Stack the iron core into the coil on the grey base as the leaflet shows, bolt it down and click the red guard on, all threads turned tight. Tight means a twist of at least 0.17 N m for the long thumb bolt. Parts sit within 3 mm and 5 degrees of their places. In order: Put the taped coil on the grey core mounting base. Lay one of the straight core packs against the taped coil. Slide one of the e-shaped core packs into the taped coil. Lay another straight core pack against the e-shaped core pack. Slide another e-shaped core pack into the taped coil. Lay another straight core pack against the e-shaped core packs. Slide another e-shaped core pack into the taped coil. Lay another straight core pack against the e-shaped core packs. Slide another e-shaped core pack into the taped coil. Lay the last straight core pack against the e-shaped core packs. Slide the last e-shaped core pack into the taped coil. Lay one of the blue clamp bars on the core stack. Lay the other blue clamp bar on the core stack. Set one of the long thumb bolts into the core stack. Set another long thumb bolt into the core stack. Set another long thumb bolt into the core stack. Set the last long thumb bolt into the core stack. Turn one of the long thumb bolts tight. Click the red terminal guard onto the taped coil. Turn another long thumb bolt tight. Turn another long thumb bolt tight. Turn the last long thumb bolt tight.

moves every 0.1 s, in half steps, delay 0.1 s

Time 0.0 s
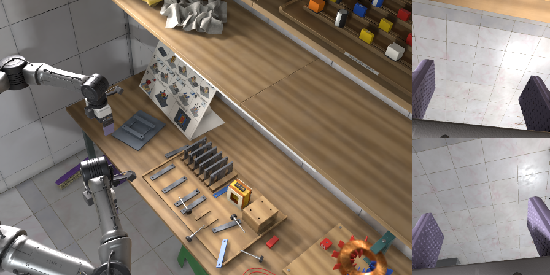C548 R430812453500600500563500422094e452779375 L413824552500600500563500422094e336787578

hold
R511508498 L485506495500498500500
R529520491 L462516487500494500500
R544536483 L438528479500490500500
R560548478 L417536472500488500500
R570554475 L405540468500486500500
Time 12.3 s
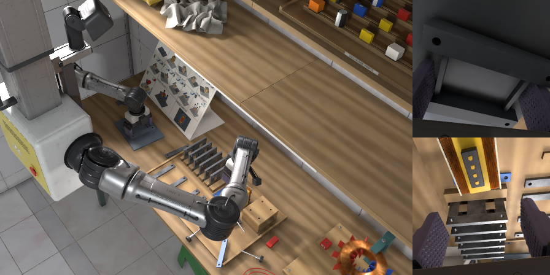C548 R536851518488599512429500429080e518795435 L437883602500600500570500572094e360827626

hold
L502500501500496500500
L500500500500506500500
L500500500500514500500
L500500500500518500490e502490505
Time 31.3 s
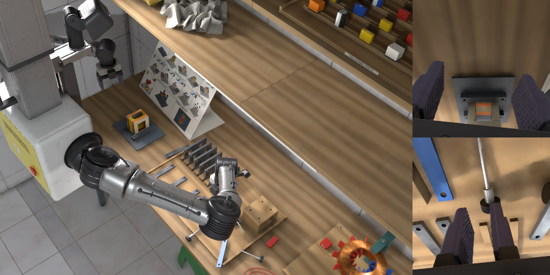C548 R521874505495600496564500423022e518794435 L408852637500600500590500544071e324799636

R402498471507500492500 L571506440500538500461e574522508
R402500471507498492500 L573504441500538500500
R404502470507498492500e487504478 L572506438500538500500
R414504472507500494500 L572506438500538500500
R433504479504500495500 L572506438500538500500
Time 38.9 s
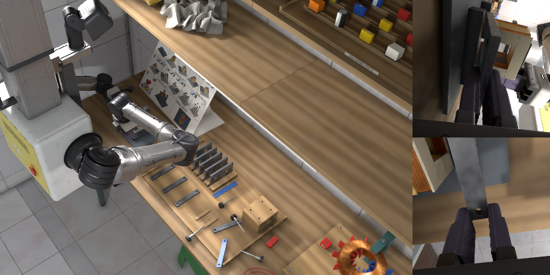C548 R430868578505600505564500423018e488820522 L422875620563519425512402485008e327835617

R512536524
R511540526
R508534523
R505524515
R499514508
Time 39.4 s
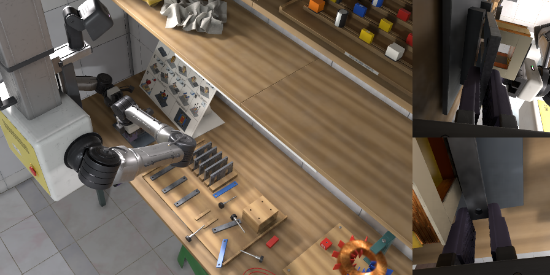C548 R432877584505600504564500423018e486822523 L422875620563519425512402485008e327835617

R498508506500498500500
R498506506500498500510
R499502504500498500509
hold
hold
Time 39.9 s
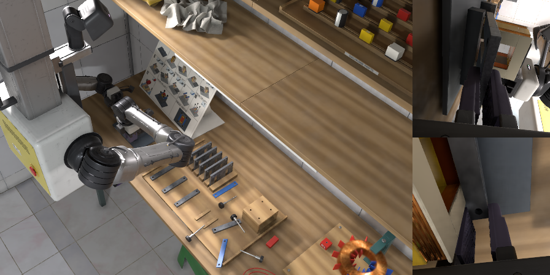C548 R432879585505600504565500424018e484823523 L422875620563519425512402485008e327835617

hold
hold
R500496500
R501478498
R501458498e512476507
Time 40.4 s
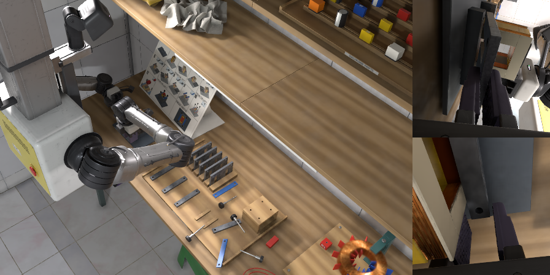C548 R431878585505600504565500424027e484823523 L422875620563519425512402485008e327835617

R499442502497500503500
R498430506495502507500
R492422510490502513500
R490418515484500517540
R490436526480500522540
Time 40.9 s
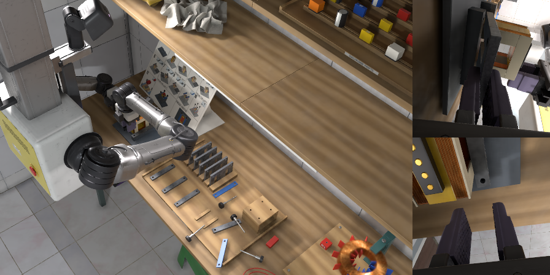C548 R430860586498600499565500424027e487816526 L422875620563519425512402485008e327835617

R490460535480500524540
R494482536480500524540
R495494533483500521540
R498500525487500516540
R499502519491502511535
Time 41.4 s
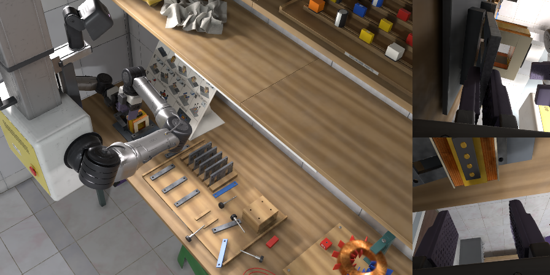C548 R428852595478596481565500424063e481813533 L422875620563519425512402485008e327835617

R498502510495502507500
hold
hold
hold
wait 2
L503496499
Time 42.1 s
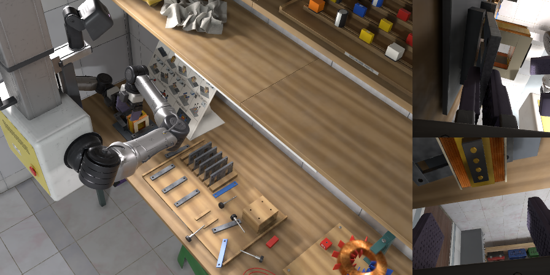C548 R428852596473594478564500423094e478814534 L422875620563519425512402485008e327835617

L505496498498502499500
L508496497
L507498494
L505498493
L504500495
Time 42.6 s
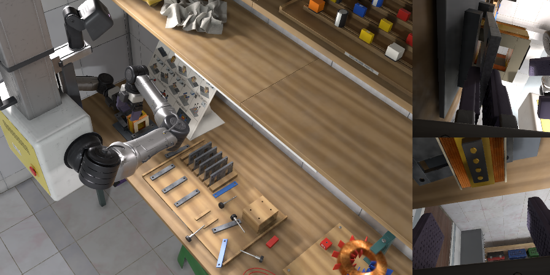C548 R428852596473594478564500423094e478814534 L424874619563519424512402485008e328835617

hold
hold
L500498500
hold
L501498498
L508498490
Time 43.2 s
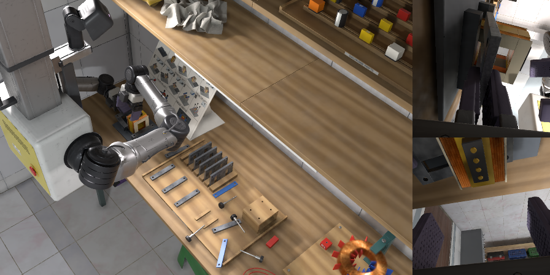C548 R428852596473594478564500423094e478814534 L424874618563519424512402485008e329836617

L516500481
L520500478
L519500480
L515500484
L512502487500500500533
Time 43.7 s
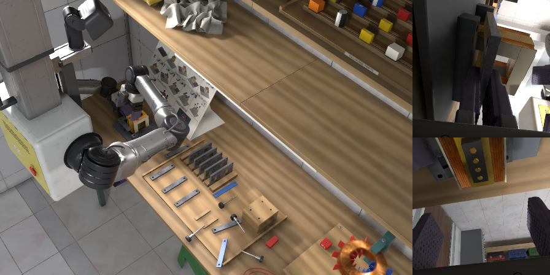C548 R428853596473594478564500423094e478814534 L428875613563519424512402485008e330837616

hold
hold
L500498500
hold
hold
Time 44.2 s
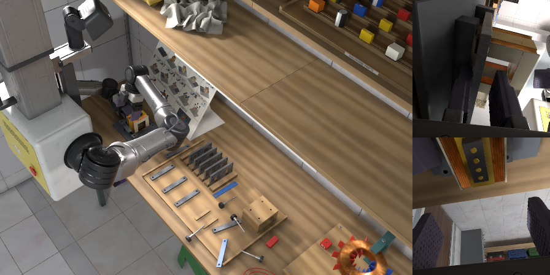C548 R428852596473594478564500423094e478814534 L430875612563519424512402485027e331838615

hold
hold
L497500503
L487500512
L478498522
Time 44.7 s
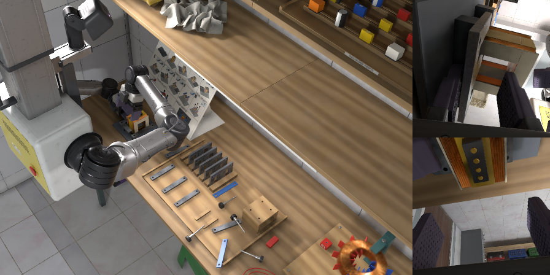C548 R428853596473594478564500423094e478814534 L429875612563519424512402485041e331838615

L484492517
L497486503
L509488489
L514494482
L514498482
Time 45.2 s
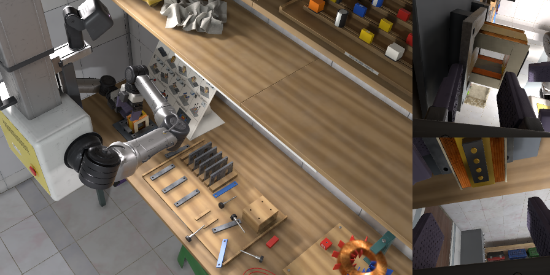C548 R428852596473594478564500423094e478814534 L428873614563519424512402485041e329836616

L513500484e506500502
L512500487
L507500492
L504500495
hold
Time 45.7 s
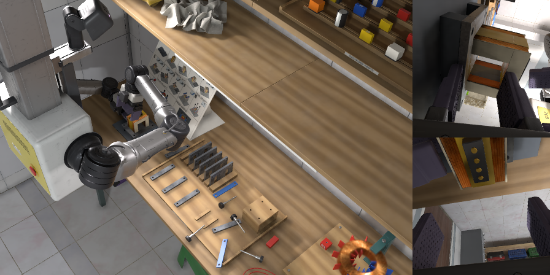C548 R428852596473594478564500423094e478814534 L430873610563519424512402485041e330837616

hold
R522500483501500498460 L487492512504500501500
R546502465501500496460e546498467 L477478521507500505500
R566504449504500495460e567498447 L481458505514500512500
R576504440505500493500 L493440480523500518490
R585504433505500493460 L502432458528500522500
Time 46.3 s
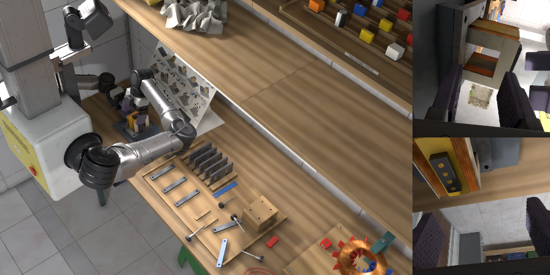C548 R436853590476595480564500423087e487813528 L427868612562526426517404479041e325832619

R586504431505500493460 L510434444529500525500
R586506431505500493460 L518446434529500525500
R587506434504500495500 L524462425529500525500
R588506432502500494500 L529484417529500525500
R586506431503500493500 L532502414529500525500
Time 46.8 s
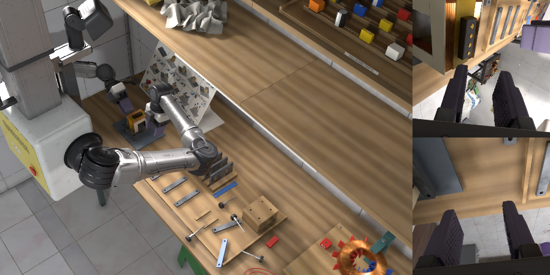C548 R460854572481597485564501423042e505814505 L430852597552559438537419455031e325818628

R586506431505500493500 L533516412529500525500
R586506431505500493500e539480408 L536524411529500525500
R586508431505500493500 L537532409529500525500
R588508432505500493500 L537536409529500525500
R586508431505500493500 L534538410529500525500
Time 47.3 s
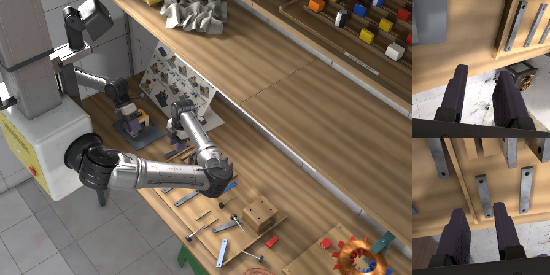C548 R484856553488599490564500423029e516810480 L439857572535583457553445436031e350826628

R586508431505500493500 L534540410530500523500
R585508433505500493500 L534540410532500523500
R586510431505502493500 L534540410531500525500
R586510431505502493500e500474420 L532538414527500524500e617512422
R585510433505500493500e498472426 L529534421526500521500
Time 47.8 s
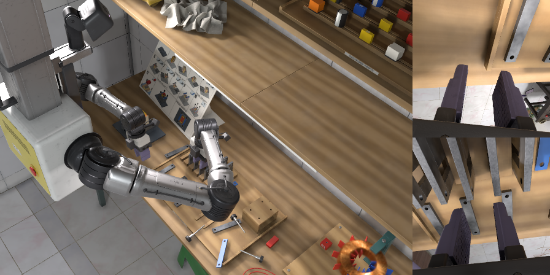C548 R507858534494600495564500423029e519805456 L449868548514598483562478425031e385835612

R581510438505500493500e495476433 L524526441521500517500
R573510441505500493500 L515518458514500512500
R558508452504500495500 L506510479
R541504469503500497500
R520502487 L499500502500500500500
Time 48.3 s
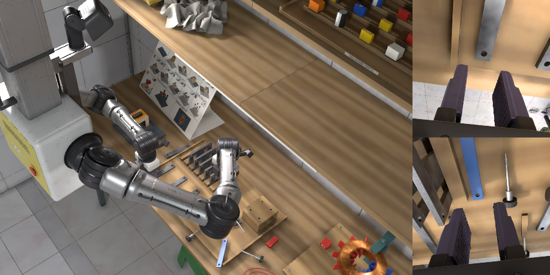C548 R528861518499600499564500423029e518799439 L455874533500600500564500423031e403836597

R506500496501500498500
hold
R500500500
R498500506 L500502500
R495500524 L503514503
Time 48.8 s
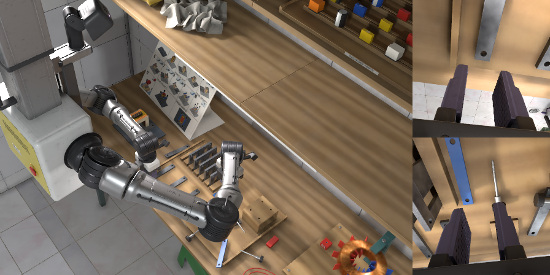C548 R531861516500600500564500423029e517799437 L455874533500600500564500423031e403836597

R488500545 L506528507
R485500563 L504534506
R482500571 L501530503
R482504566 L500524500
R487510555 L500518500
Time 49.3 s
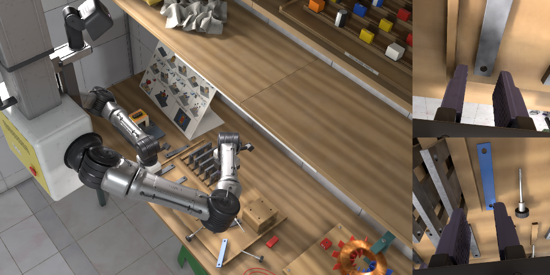C548 R528861528500600500564500423029e519802448 L456881534500600500564500423031e402838596

R494522532 L500510500
R497532512
R498532499
R499524497
hold
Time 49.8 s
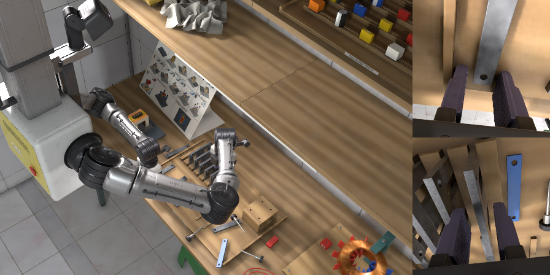C548 R526867536500600500564500423029e519807456 L456883534500600500564500423031e401839595

L500500500
hold
R500500500500500500471 L500500500500500500469
hold
L500500500
hold
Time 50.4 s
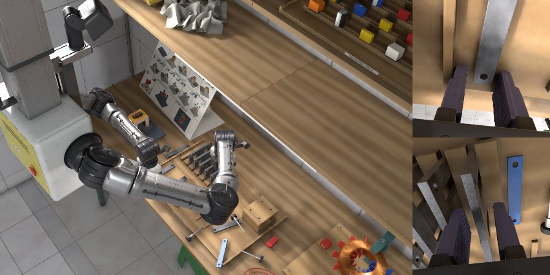C548 R526869536500600500564500423029e518807456 L456883534500600500564500423027e401839595

hold
hold
hold
hold
R500488500e504488500 L497490503
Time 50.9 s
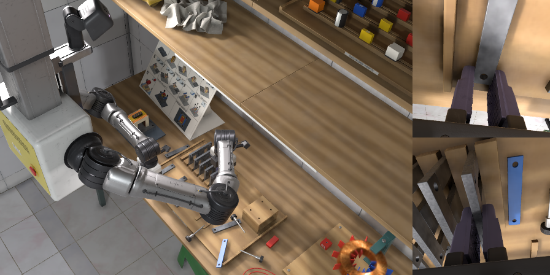C548 R526868536500600500564500423008e518807456 L456883534500600500564500423018e401839595

R500466500 L491472511
R501442498505500504500 L481456531
R499428493513500512500 L468448554
R490424492521500517500 L456450571e458472567
R479426494526500521500 L450454577e448470572
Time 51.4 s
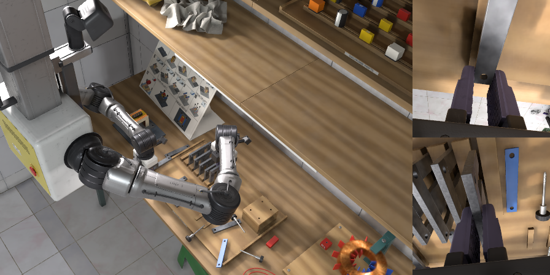C548 R525858535496600504564506423008e520803452 L451875541501600500564499423018e398836602

R465440506528500522500 L446458580e440470569
R450460523528498522500 L446460580e433468566
R435482539527498524500 L445462583e428466562
R426500550527500524500 L445464583e423462557
R421512557527500524500 L445468583e418460553
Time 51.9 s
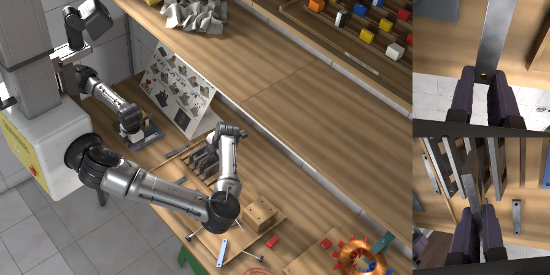C548 R514845539476593529560537429008e519801444 L437864562501600500564499423018e380827621

R418520560528500522500 L445470583e413456549
R415526561528500522500 L444476585
R415530561527500524500 L443482587
R416532559527500524500 L447496584
R418534560526500521500e476558533 L453512578
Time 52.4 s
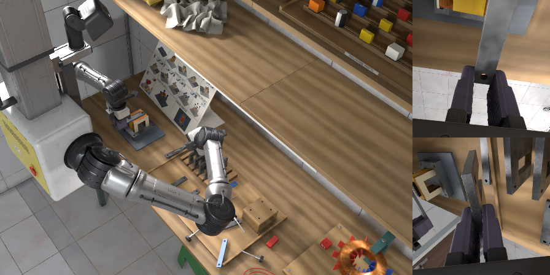C548 R492851555458576550548566442008e515813450 L421856585500600499564499423018e355816633

R418534560526500521500e471560536 L464524563
R418534560526500521500e464566537 L480528544502498501500
R420536559526500521500e455570538 L491522527
R421536557526500521500e446572539
R426534554526500521500e442568537
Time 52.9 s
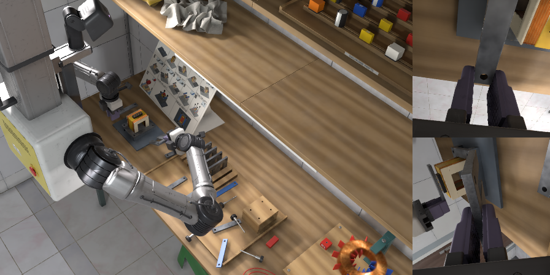C548 R469861571445552565533586460008e506831460 L413862600500600500564500423018e339811635

R438530548523500518500
R455524538517500511500
R470520527508500507500
R479516520503500503500
R484514517
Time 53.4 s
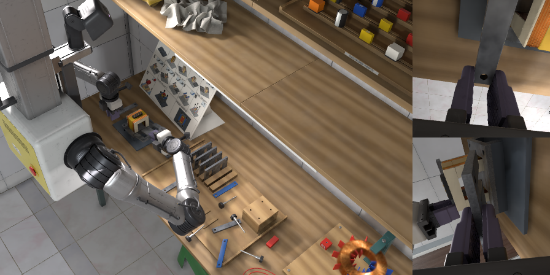C548 R454868582439532572521595475008e493845468 L412862600500600500564500423018e339811635

R488510514502500501500
R495504507
hold
hold
hold
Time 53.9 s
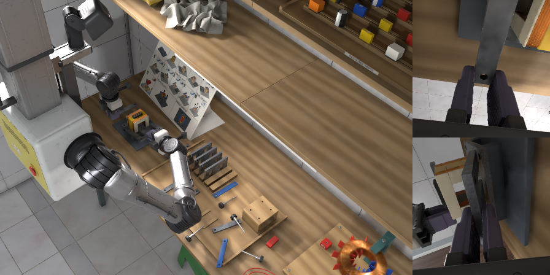C548 R452871585439532572520595476008e490847471 L413862600500600500564500423018e339811635

R499498502 L510518502
L518536503
L525546502
L527548502
L521542502
